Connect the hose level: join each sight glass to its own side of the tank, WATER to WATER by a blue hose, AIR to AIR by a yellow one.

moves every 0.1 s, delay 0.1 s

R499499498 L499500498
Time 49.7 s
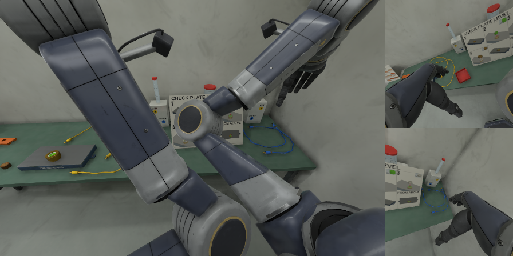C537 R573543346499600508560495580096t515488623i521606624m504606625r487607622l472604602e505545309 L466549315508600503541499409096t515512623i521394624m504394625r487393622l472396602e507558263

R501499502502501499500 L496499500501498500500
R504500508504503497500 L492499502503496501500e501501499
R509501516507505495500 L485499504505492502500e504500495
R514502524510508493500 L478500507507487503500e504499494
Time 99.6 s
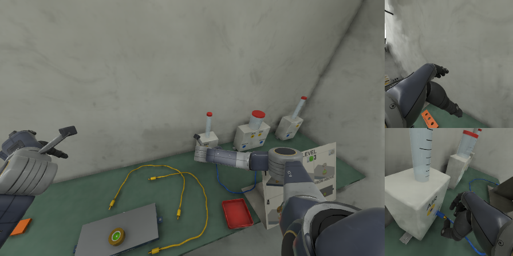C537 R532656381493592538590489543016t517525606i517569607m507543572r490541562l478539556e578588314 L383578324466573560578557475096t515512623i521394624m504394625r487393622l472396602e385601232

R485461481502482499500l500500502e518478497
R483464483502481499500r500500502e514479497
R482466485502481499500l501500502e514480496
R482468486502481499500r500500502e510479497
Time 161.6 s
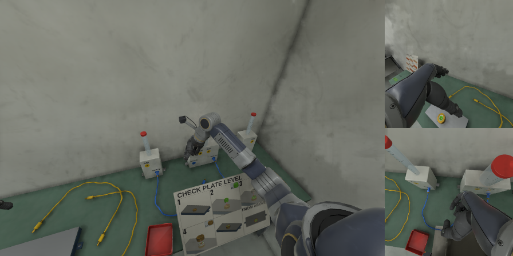C537 R492628352459575448494555584017t517525607i517569608m506544574r490540566l479539560e567608307 L371587288498587549590523463096t515512623i521394624m504394625r487393622l472396602e391609202

B504562501
B504560501
B503558500
B502555500
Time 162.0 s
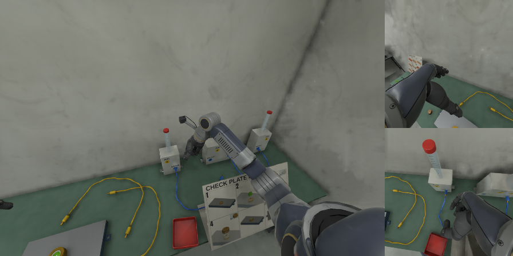C537 R492628352459575448494555584017t517525607i517569608m506544574r490540566l479539560e570608308 L371587288498587549590523463096t515512623i521394624m504394625r487393622l472396602e394609203

B502550500
B503546500
B503542500
B502536500
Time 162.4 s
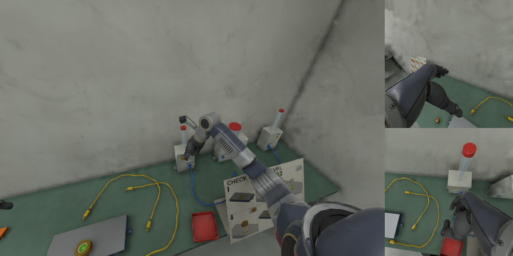C537 R492628352459575448494555584017t517525607i517569608m506544574r490540566l479539560e570608308 L371587288498587549590523463096t515512623i521394624m504394625r487393622l472396602e394609203

B501530500
B501524500
B501518500
B501511500
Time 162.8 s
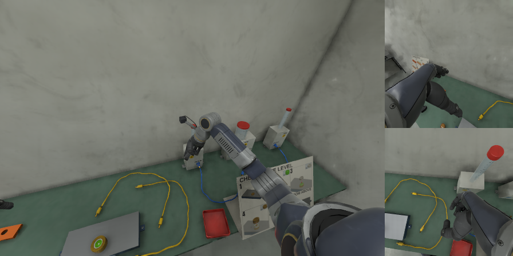C537 R492628352459575448494555584017t517525607i517569608m506544574r490540566l479539560e568608307 L371588288498587549590523463096t515512623i521394624m504394625r487393622l472396602e392609203

hold
hold
hold
hold
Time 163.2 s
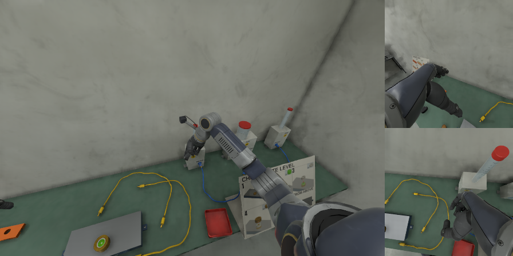C537 R492628352459575448494555584017t517525607i517569608m506544574r490540566l479539560e568608307 L371587288498587549590523463096t515512623i521394624m504394625r487393622l472396602e391609203

hold
hold
hold
hold
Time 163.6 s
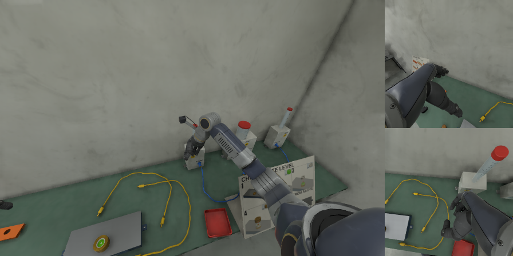C537 R492628352459575448494555584017t517525607i517569608m506544574r490540566l479539560e567608307 L371587288498587549590523463096t515512623i521394624m504394625r487393622l472396602e391609203

hold
R499504495501497500500
R495510490503494501500
R491516485505489501500
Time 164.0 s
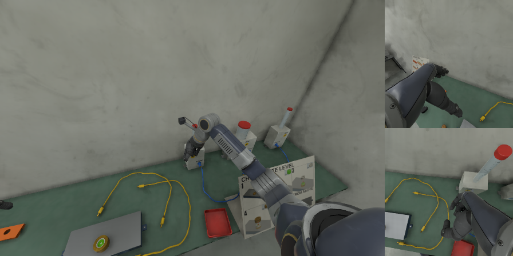C537 R491629350460575448491554584017t517525607i517569608m506544574r490540566l479539560e567608306 L371587288498587549590523463096t515512623i521394624m504394625r487393622l472396602e391609202

R489520481506485501500
R488520480506484502500
R489520480506484503500
R489519480507483503500
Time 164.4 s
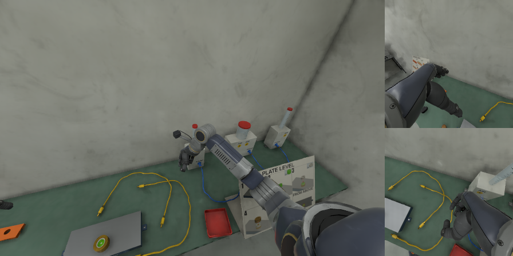C537 R486638343470579447471546584017t517525607i517569608m506544574r490540566l479539560e566614302 L371587288498587549590523463096t515512623i521394624m504394625r487393622l472396602e391609202

R489518480506483504500
R489517481506483504500
R489517482506484504500e500507492
R490517482505484504500
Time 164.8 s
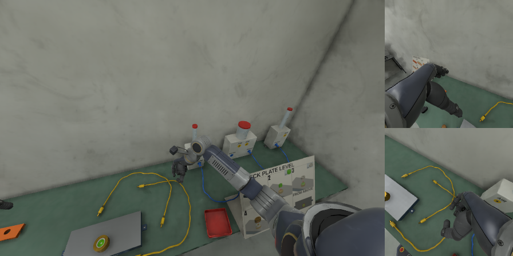C537 R481646335480583448447536577017t517525607i517569608m506544574r490540566l479539560e566619297 L371587288498587549590523463096t515512623i521394624m504394625r487393622l472396602e391609203

R491517482505483505500
R490517482505483506500
R490518481505484506500
R491518481504484505500
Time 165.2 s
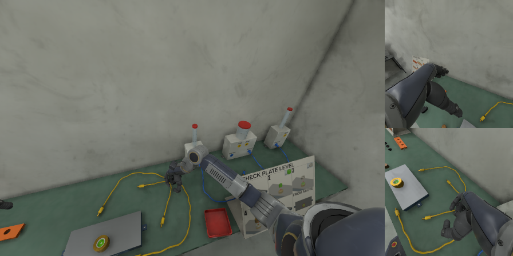C537 R476654327487586450426525563017t517525607i517569608m506544574r490540566l479539560e565622293 L371587288498587549590523463096t515512623i521394624m504394625r487393622l472396602e391609203

R491518482504484505500
R490519483504483506500
R491520483503483507500
R491521483503484507500
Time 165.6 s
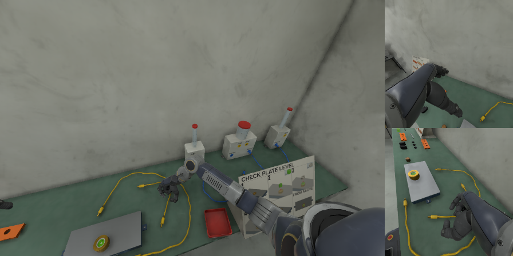C537 R473662320492587452413516546017t517525607i517569608m506544574r490540566l479539560e563625289 L371587288498587549590523463096t515512623i521394624m504394625r487393622l472396602e391609203

R492523484503484507500e494501499
R492527484502483507500e492500502
R493529487502485506500
R496525491501489505500
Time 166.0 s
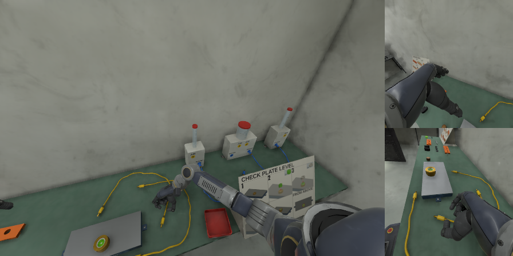C537 R468675312495588454402504519017t517525607i517569608m506544574r490540566l479539560e560626289 L371587288498587549590523463096t515512623i521394624m504394625r487393622l472396602e391609203

R499519495501493504500
R500510498501496502500
R501502499
hold
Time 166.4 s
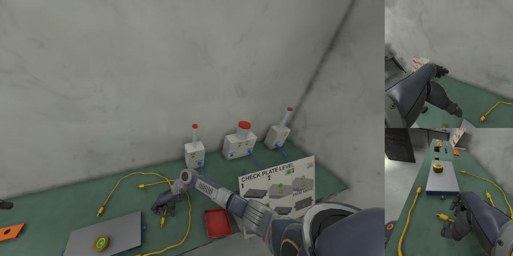C537 R467682310496589454400500509017t517525607i517569608m506544574r490540566l479539560e557627289 L371587288498587549590523463096t515512623i521394624m504394625r487393622l472396602e391609203

hold
R500505498500501500500
R498512496
R497516494500501500500
R497519494500502500500
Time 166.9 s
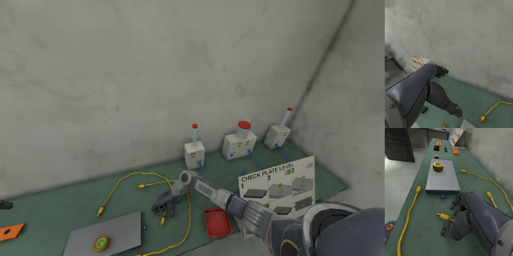C537 R466685310495589454401500510017t517525607i517569608m506544574r490540566l479539560e556627288 L371587288498587549590523463096t515512623i521394624m504394625r487393622l472396602e391609203

R499518495
R500514498t500504500i500496500
R500509499t500505500i500495500
R501506500i500495500
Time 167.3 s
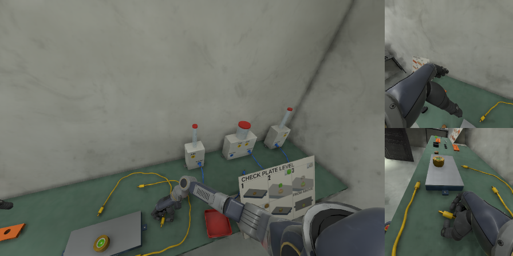C537 R465692308495589454401500512015t517525607i517568608m506544574r490540566l479539560e554628287 L371587288498587549590523463096t515512623i521394624m504394625r487393622l472396602e391609203

Ri500495500
Ri501495500
Rt500502500i501495500
Rt500503500i501495500
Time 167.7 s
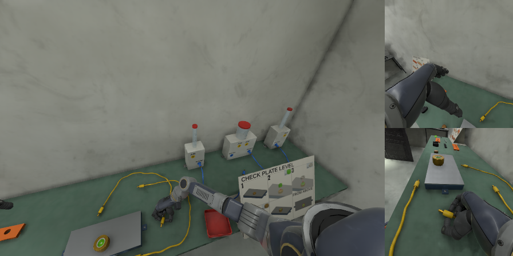C537 R465693309495589454401500512009t518529607i518563608m506544573r490540566l479539560e553628287 L371587288498587549590523463096t515512623i521394624m504394625r487393622l472396602e391609203

Rt499504500i500495500
Rt499504500i500495500
Rt499503498i500496498r500500499
Rt501512493i503489492m500500498r500500497l500500498
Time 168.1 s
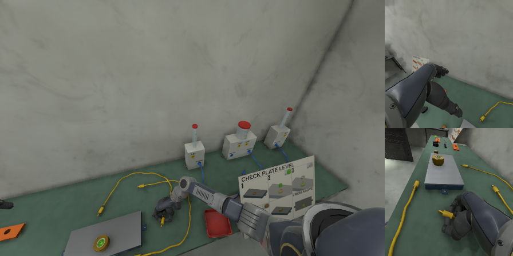C537 R465693309494589454401500512004t518531607i518558608m506544574r490540566l479539560e553628287 L371587288498587549590523463096t515512623i521394624m504394625r487393622l472396602e391609203

Rt502520488i504482487m500500497l500500497
Rt502520488i503481487m500500497r500500497
Rt502521488i502480487m500500497r500500497l501501497
Rm500500497r500500497
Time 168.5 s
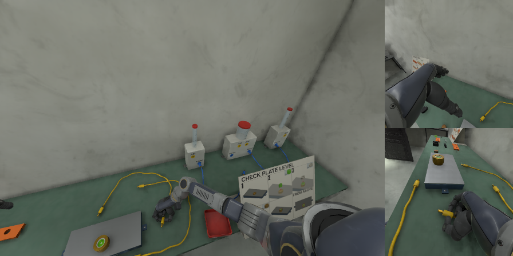C537 R465694308495589454401500512001t518534605i520557607m506544571r490540563l479539557e553628287 L371587288498587549590523463096t515512623i521394624m504394625r487393622l472396602e391609203

R501500499m500500497r500500497l501501498
R501495499m500500497r500500497l500500498
R501487499
R498473501499502500500t502516491i504483489m500500497r500501497l500500498e508497504
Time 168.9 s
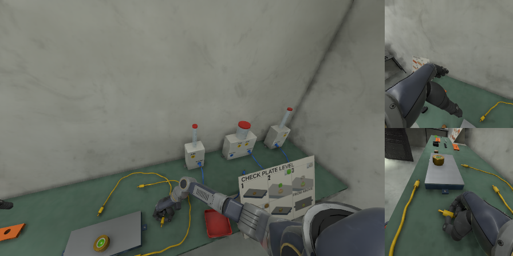C537 R465694308495589454401500512001t518534605i519557607m506544567r490540560l479540554e553628287 L371587288498587549590523463096t515512623i521394624m504394625r487393622l472396602e391609203

R495462503498505501500t501512494i503486492m500500497l500501498e508496506
R491455505497508501500t501508496i502490495r500501498l500501498e506496506
R487452506496510501500m500501498r500501499e503495507
R485451507496511501500t501510495i502488494l500501499e500494510
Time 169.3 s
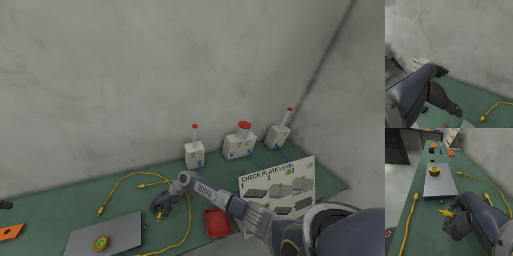C537 R462678310490587452402500519001t518534606i518557608m506544563r490541557l478541551e557627288 L371587288498587549590523463096t515512623i521394624m504394625r487393622l472396602e391609203

R485450507496511502500t501509495r499502499e499492511
R485450507495511503500t501510495i503488493e498492512
R485451507495511503500t501509496i502489494e497492513
R486451506495512504500i500489493e496492512
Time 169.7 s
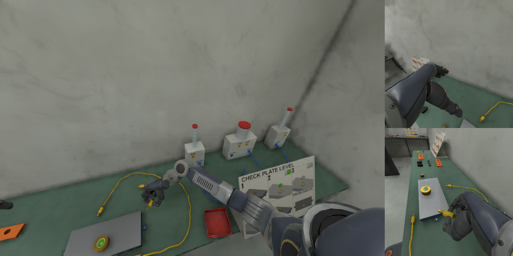C537 R455656313480584449407499536002t518534606i521558608m506545562r490542556l478542551e557624293 L371587288498587549590523463096t515512623i521394624m504394625r487393622l472396602e391609203

R486450506494512505500
R486451506493512506500t502511494i502487492
R486451506493512507500t502509496i502489494
R486451506493513508500
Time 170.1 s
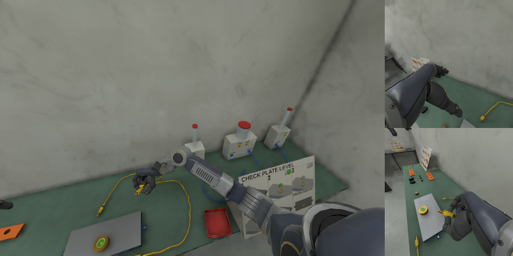C537 R447633316465577447415497552002t518534606i519557608m506545562r490543556l478542551e554620298 L371587288498587549590523463096t515512623i521394624m504394625r487393622l472396602e391609203

R486451506493513509500e494492509
R486452504492513509500e493491510
R487451505492513510500
R486451505492513510500
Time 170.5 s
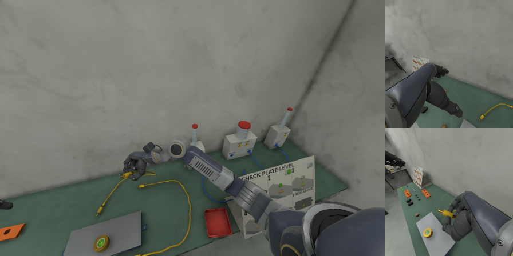C537 R439611319445566448428494569002t518534606i518557608m506545562r490543556l478542551e551617302 L371587288498587549590523463096t515512623i521394624m504394625r487393622l472396602e391609202

R486452505492513510500
R486452504493513510500
R486452504493513509500e484487511
R488451504493513509500e482485511
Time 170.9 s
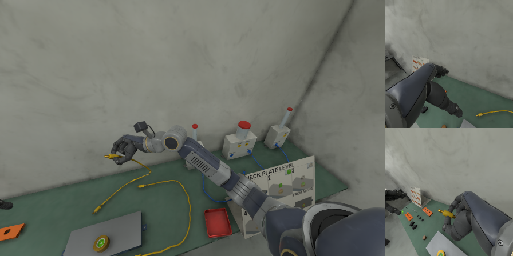C537 R433592321429552453441493581002t519534606i518557608m506545562r490543556l478542551e545613305 L371587288498587549590523463096t515512623i521394624m504394625r487393622l472396602e391609202

R490450503493513510500e480486509
R492451503494512510500e479486508
R494451502495513510500e478484507
R497450502496513509500
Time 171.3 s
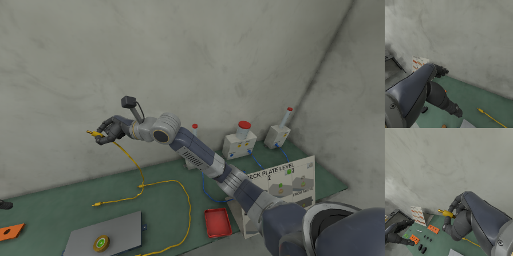C537 R426567324413535465461496592002t519533606i518557608m506545562r490543556l478542551e536606310 L371587288498587549590523463096t515512623i521394624m504394625r487393622l472396602e391609203

R499449501496513509500
R502450501497513509500
R504449500498513509500t501511494i503487492m500500501e478475506
R506449500499513508500t500509495i502489493e479471506
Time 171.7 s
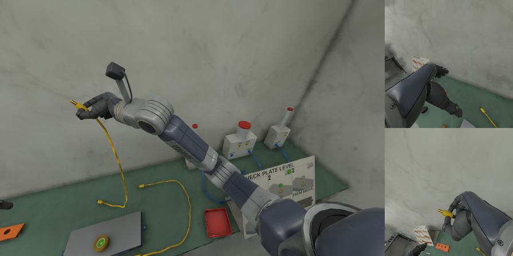C537 R425544326404520482481497598002t519533606i518557608m506545562r490543556l478542551e526598312 L371587288498587549590523463096t515512623i521394624m504394625r487393622l472396602e391609203

R509449500500513508500e479469504
R510449500500512508500t501509496e481468503
R510448499500512508500e480465501
R511449499500513507500e480463499
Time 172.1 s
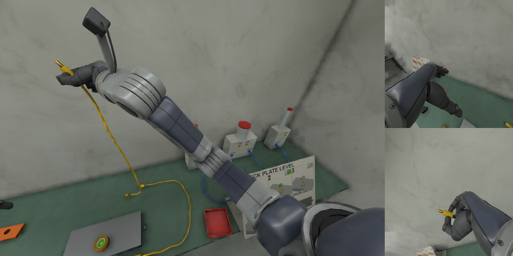C537 R427521327400508501500497600002t518534606i518557608m506545563r490543556l478542551e517584315 L371587288498587549590523463096t515512623i521394624m504394625r487393622l472396602e391609203

R511449499500513507500t501510495i503488493e483462498
R510449499500513508500t501509496i502489494e482461494
R510452499500512507500e484463492 Le500500500
R508463499500509506500t501511494i503487492e489472493
